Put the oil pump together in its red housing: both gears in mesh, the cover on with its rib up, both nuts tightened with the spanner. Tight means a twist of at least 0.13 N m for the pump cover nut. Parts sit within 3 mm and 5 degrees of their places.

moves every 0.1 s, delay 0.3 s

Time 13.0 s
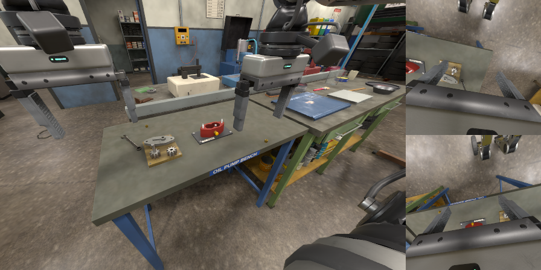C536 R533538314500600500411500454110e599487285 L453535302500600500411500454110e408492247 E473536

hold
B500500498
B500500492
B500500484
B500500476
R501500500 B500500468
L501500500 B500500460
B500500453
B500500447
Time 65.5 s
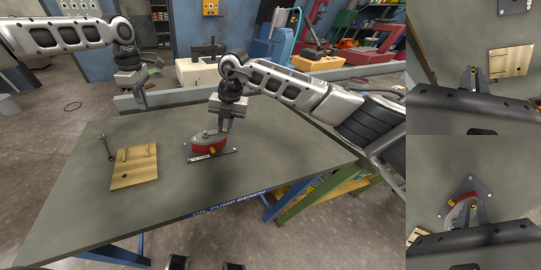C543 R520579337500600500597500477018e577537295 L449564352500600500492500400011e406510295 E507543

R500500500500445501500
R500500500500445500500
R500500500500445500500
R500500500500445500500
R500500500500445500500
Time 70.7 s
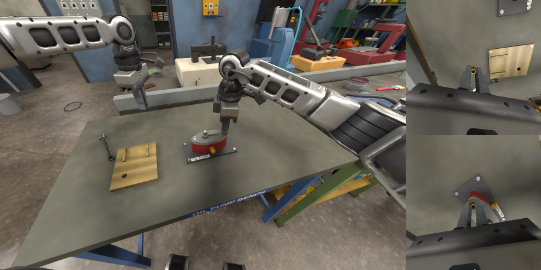C543 R520580337500600500482500402011e577540295 L449564352500600500492500400011e406510295 E507543

hold
R500500500500500500510
R500500500500500500507
hold
hold
R500500500500488500500
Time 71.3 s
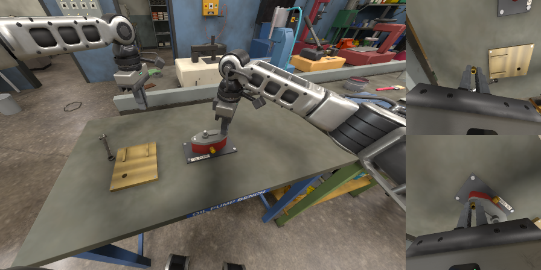C543 R520580337500600500463500407014e577540295 L449564352500600500492500400011e406510295 E507543

R500500500500467500500
R500500500500451500500
R500500500500446500500
R500499500500445500500
R500499500500445500500
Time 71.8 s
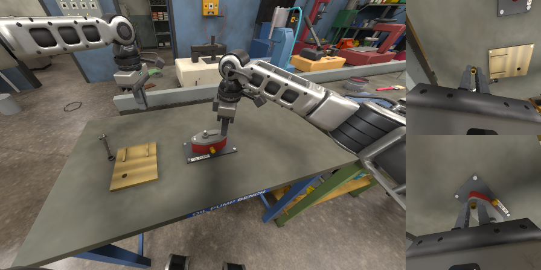C543 R520580337500600500484500401018e577540295 L449564352500600500492500400011e406510295 E507543

R500500500500445500500
R500501500500445500500
R500500500500445500500
R500499500501445500500
R500500500501445500500
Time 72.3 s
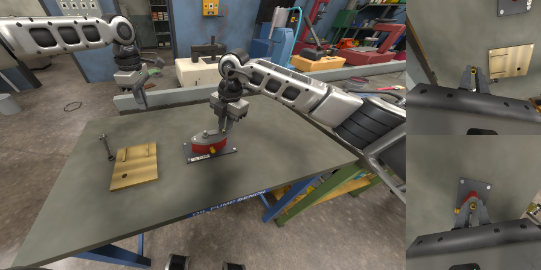C543 R520580337500600500575500433018e577537295 L449564352500600500492500400011e406510295 E507543

R500500500500445500500
R500500500499445500500
R500500500500445500500
R500500500500445500500
R500500500500446500500
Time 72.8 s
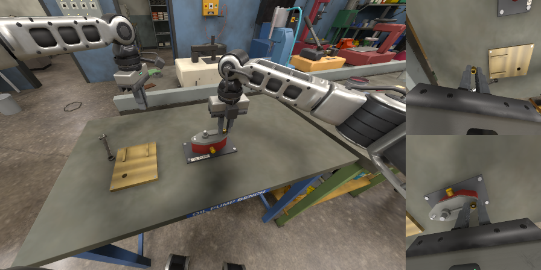C543 R520580337500600500596500528018e578536295 L449564352500600500492500400011e406510295 E507543

R500500500500446500500
R500500500500445500500
R500500500500445500500
R500500500500445500500
R500500500500445500500
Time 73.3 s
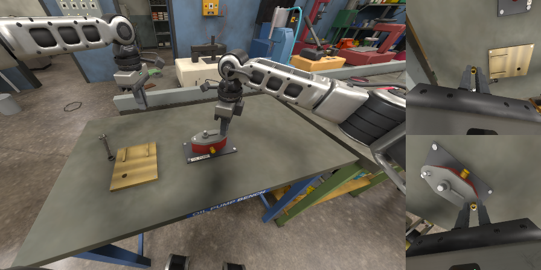C543 R520580337500600500529500596018e578534295 L449564352500600500492500400011e406510295 E507543

R500500500500445500500
R500500500500445500500
R500500500500445500500
R500500500500445500500
R500500500500445500500
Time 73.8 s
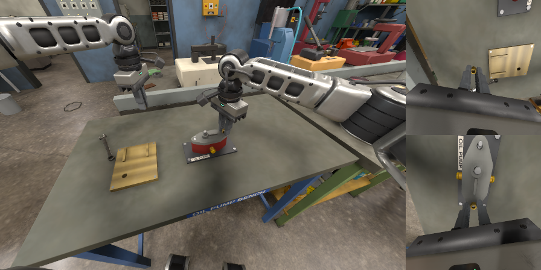C543 R520580337500600500434500575018e578533295 L449564352500600500492500400011e406510295 E507543

R500500500500457500500
R500500500500479500500
hold
hold
R500500500500500500482
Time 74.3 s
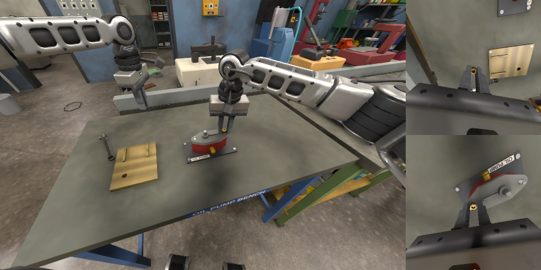C543 R520580337500600500400500491018e579532295 L449564352500600500492500400011e406510295 E507543

hold
hold
hold
hold
hold
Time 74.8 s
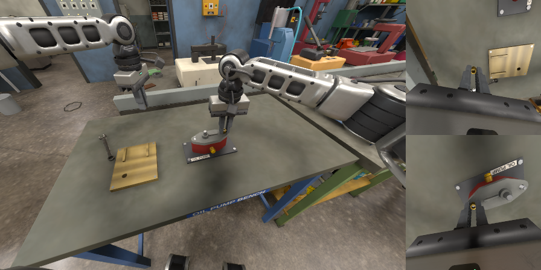C543 R520580337500600500401500486011e579532295 L449564352500600500492500400011e406510295 E507543

R500500500500522500500
R500500500500545500500
R500500500500554500500
R500500500499555500500
R500500500499555500500
R500500500500555500500
R500500500500555500500
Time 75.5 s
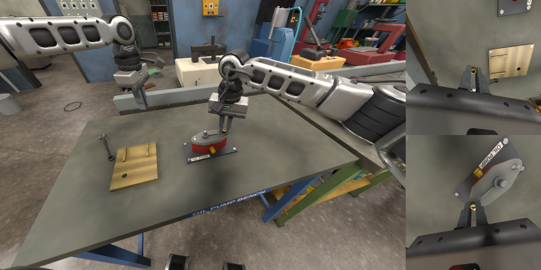C543 R520580337500600500407500536011e579532295 L449564352500600500492500400011e406510295 E507543

R500500500500555500500e499505500
R500500500500555500500
R500500500500555500500
R500500500500555500500
R500500500500555500500
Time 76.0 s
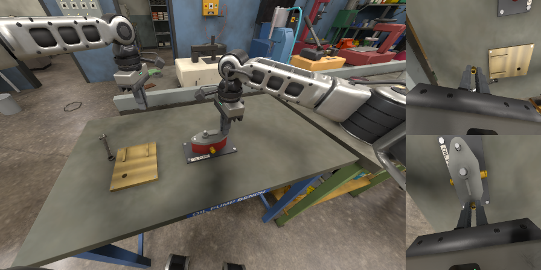C543 R520580337500600500481500598011e578534295 L449564352500600500492500400011e406510295 E507543

R500500500500555500500
R500500500500555500500
R500500499500555500500
R500500499500555500500
R500500499500555500500
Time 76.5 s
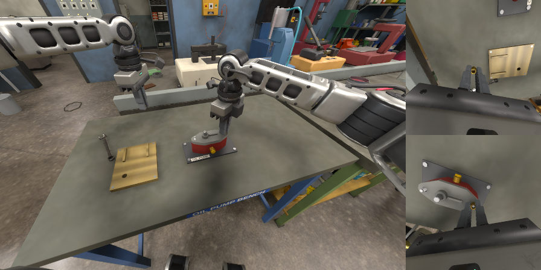C543 R520580337500600500573500569011e578535295 L449564352500600500492500400011e406510295 E507543

R500500499500555500500
R500500499500555500500
R500500499500555500500
R500500499500554500500
R500500499500554500500
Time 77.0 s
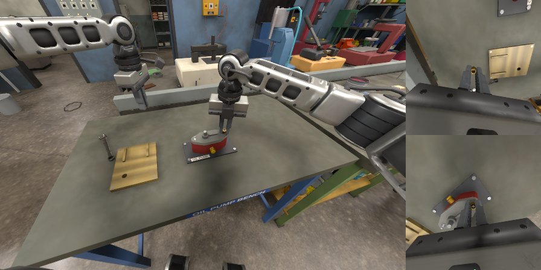C543 R520580337500600500597500475011e577536295 L449564352500600500492500400011e406510295 E507543

R500500499500555500500e498508500
R500500500500555500500
R500500500500555500500
R500500500500551500500
R500500500500533500500
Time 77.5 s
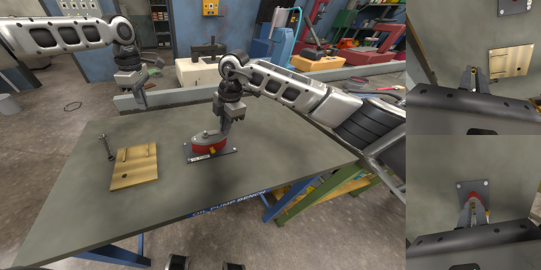C543 R520580337500600500531500405011e577538295 L449564352500600500492500400011e406510295 E507543

hold
R500500500500502500500
hold
R500500500500500500510
R500500500500500500507
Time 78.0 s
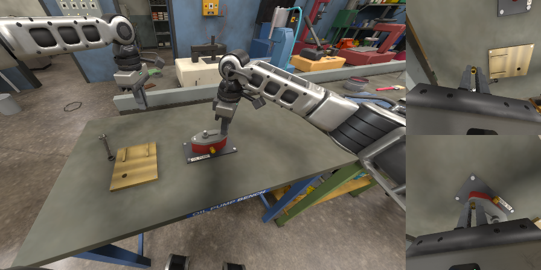C543 R520580337500600500463500407011e577540295 L449564352500600500492500400011e406510295 E507543

R500500500500496500500
R500500500500478500500
R500500500500457500500
R500500500500447500500
R500500500500445500500
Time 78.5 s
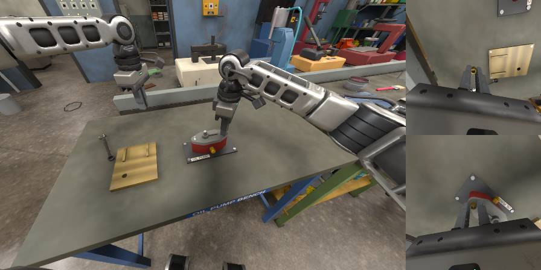C543 R520580337500600500465500406018e577540295 L449564352500600500492500400011e406510295 E507543

R500500500500445500500
R500500500500445500500
R500500500500445500500
R500500500500445500500
R500499500500445500500
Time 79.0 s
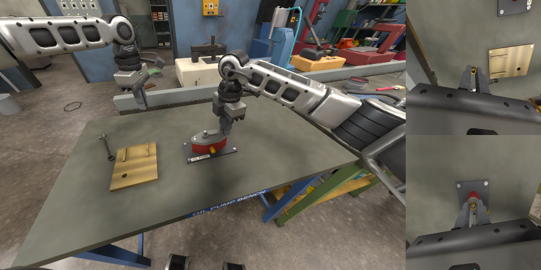C543 R520580337500600500551500414018e577538295 L449564352500600500492500400011e406510295 E507543

R500499500500445500500
R500500500500445500500
R500501500500445500500
R500500500500445501500
R500500500500445501500
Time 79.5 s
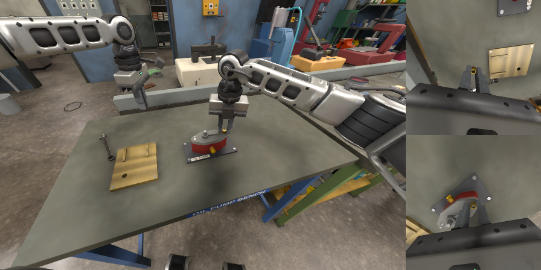C543 R520580337500600500600500498018e577536295 L449564352500600500492500400011e406510295 E507543

R500500500500445500500
R500500500500445500500
R500500500500444500500
R500500500500445500500
R500500500500445500500
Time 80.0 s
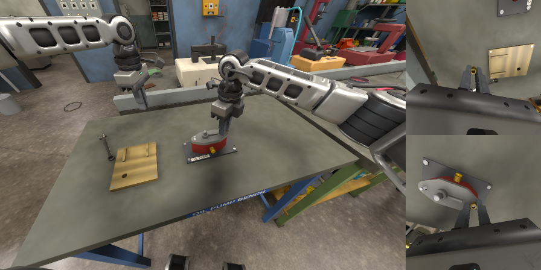C543 R520580337500600500555500583018e578535295 L449564352500600500492500400011e406510295 E507543

R500500500500445500500
R500500500500445500500
R500500500500445500500
R500500500500445500500
R500500500500445500500
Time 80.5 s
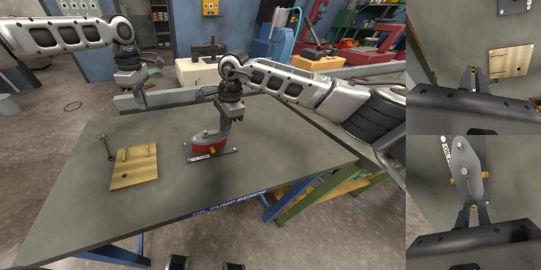C543 R520580337500600500459500591018e578533295 L449564352500600500492500400011e406510295 E507543

R500499500500445500500
R500499500500448500500
R500500500500467500500
R500501500500487500500
hold
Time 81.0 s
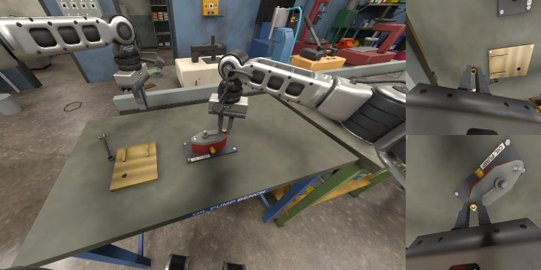C543 R520580337500600500401500514018e578532295 L449564352500600500492500400011e406510295 E507543

R500500500500500500482
hold
hold
hold
hold
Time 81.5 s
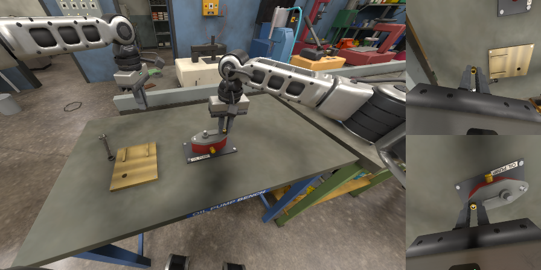C543 R520580337500600500401500484011e579532295 L449564352500600500492500400011e406510295 E507543

hold
R500500500500523500500
R500500500500545500500
R500500500500554500500
R500500500500555500500
R500500500500556500500
R500500500500555500500
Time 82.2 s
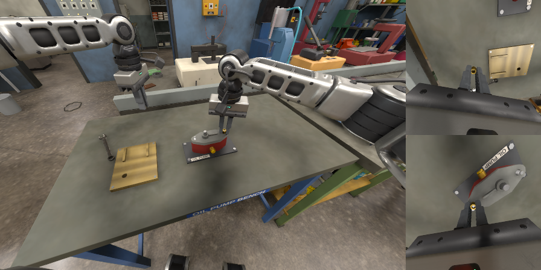C543 R520580337500600500403500525011e578532295 L449564352500600500492500400011e406510295 E507543

R500500500500555500500
R500500500500555500500
R500500500500555500500e499505500
R500500500500555500500
R500500500500555500500
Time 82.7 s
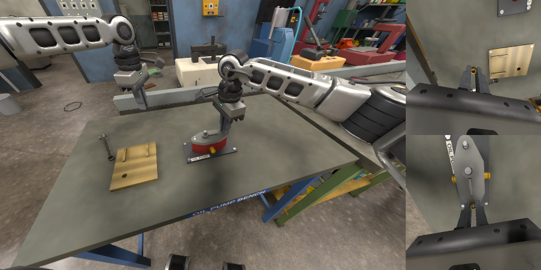C543 R520580337500600500470500595011e578533295 L449564352500600500492500400011e406510295 E507543

R500500500500555500500
R500500500500556500500
R500500500500556500500
R500500499500555500500
R500500499500555500500
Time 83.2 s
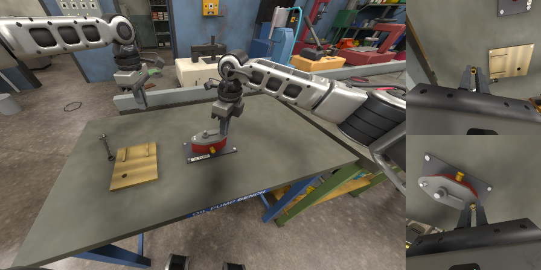C543 R520580337500600500565500576011e578535295 L449564352500600500492500400011e406510295 E507543

R500500499500555500500
R500500499500555500500
R500500499500555500500
R500500499500555500500
R500500499500555500500
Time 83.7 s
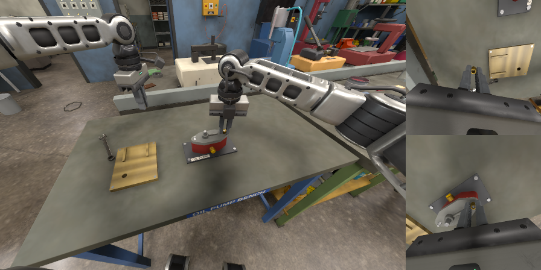C543 R520580337500600500599500485011e578536295 L449564352500600500492500400011e406510295 E507543

R500500499500555500500
R500500500500555500500e498507500
R500500500500555500500
R500500500500555500500
R500500500500552500500
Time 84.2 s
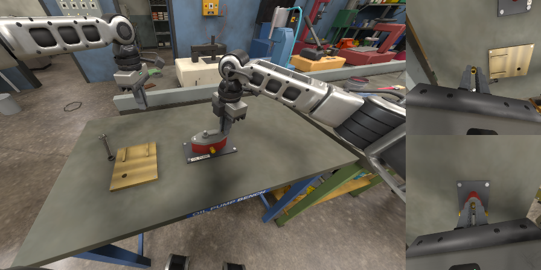C543 R520580337500600500540500409011e578537295 L449564352500600500492500400011e406510295 E507543

R500500500500533500500
hold
R500500500500502500500
hold
hold
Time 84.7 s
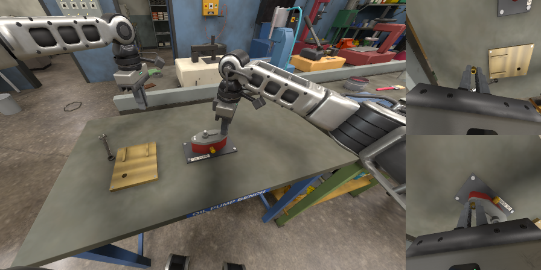C543 R520580337500600500463500407011e577540295 L449564352500600500492500400011e406510295 E507543

R500500500500500500510
R500500500500500500507
R500500500500496500500
R500500500500477500500
R500500500500456500500
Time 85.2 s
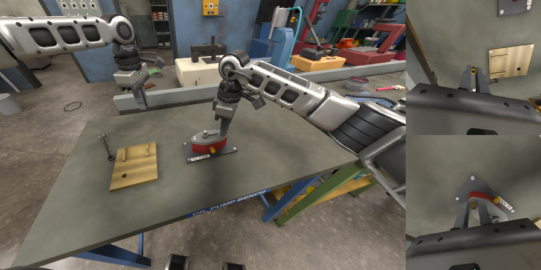C543 R520580337500600500463500407021e577540295 L449564352500600500492500400011e406510295 E507543

R500500500500445500500
R500500500500443500500
R500500500500443500500
R500500500500444500500
R500500500500444500500
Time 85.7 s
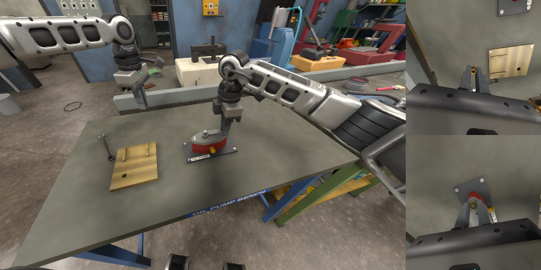C543 R520580337500600500525500403018e577539295 L449564352500600500492500400011e406510295 E507543

R500500500500443500500
R500500500500443500500
R500500500500447500500
R500500500500466500500
hold
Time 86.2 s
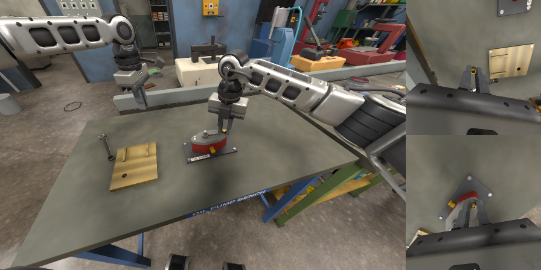C543 R520580337500600500596500472018e577536295 L449564352500600500492500400011e406510295 E507543

hold
R500500500500500500482
hold
hold
hold
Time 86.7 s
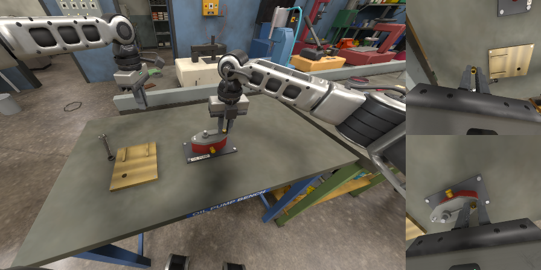C543 R520580337500600500599500512018e578536295 L449564352500600500492500400011e406510295 E507543

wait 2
R500500500500523500500
R500500500501546500500
R500500500501556500500
R500500500500557500500
R500500500500557500500
R500500500500557500500
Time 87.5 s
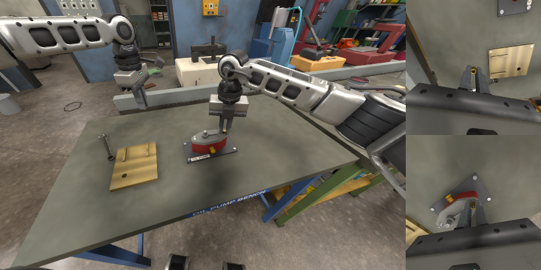C543 R520580337500600500598500480011e578536295 L449564352500600500492500400011e406510295 E507543

R500500500500557500500
R500500500500557500500e498506500
R500500500500557500500
R500500500500553500500
R500500500500534500500
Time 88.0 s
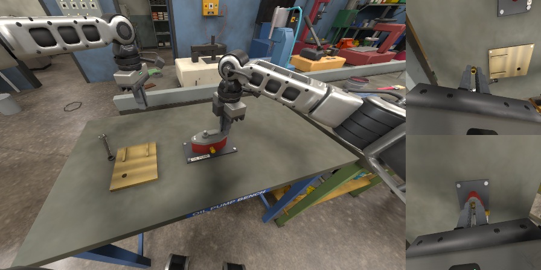C543 R520580337500600500533500405011e577538295 L449564352500600500492500400011e406510295 E507543

hold
R500500500500502500500
hold
R500500500500500500510
R500500500500500500509
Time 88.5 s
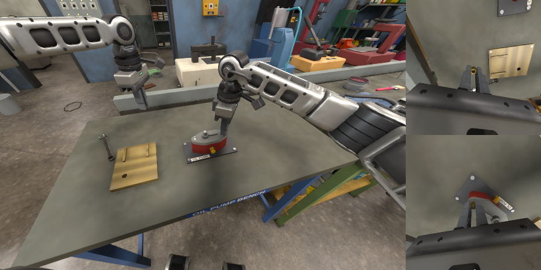C543 R520580337500600500462500407011e577540295 L449564352500600500492500400011e406510295 E507543

hold
hold
R500498500 L502500499
R500488500 L510501495
R502476499e502484501 L521501490
R508470495e510475499 L533502484
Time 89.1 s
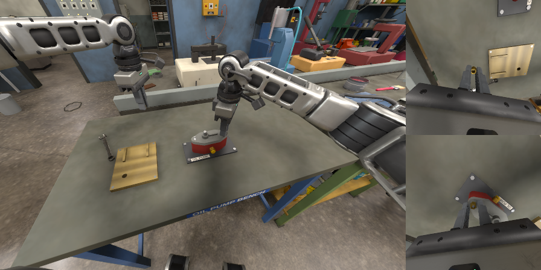C543 R520580337500600500462500408020e577540295 L449564352500600500492500400011e406510295 E507543

R517471489e520469495 L541503479500501500500e507499503
R530480481e536470487 L545504477e516495508
R541491475e546475479 L546504477e520494509
R547498471e549487473 L547504477e523495510
R547499470 L547504476500501499500e525496510
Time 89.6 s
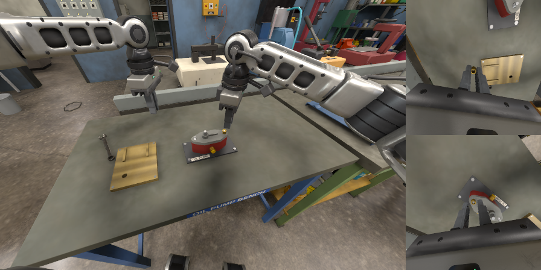C543 R524569335500600500462500407020e581530294 L462565346500600500492500400011e409509297 E507543

R546498471 L545504477e527495509
R546498471 L541504479
R546498471 L529508486
R546498471 L515511492
R546498471 L505510497
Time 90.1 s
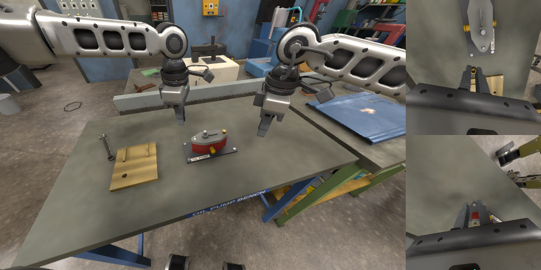C543 R547566320499600500462500408020e606524280 L487567334500600500491500400011e422506302 E507543

R546498472 L501505500
R545498472 L500502500
R542498473
R534498478
R524499485
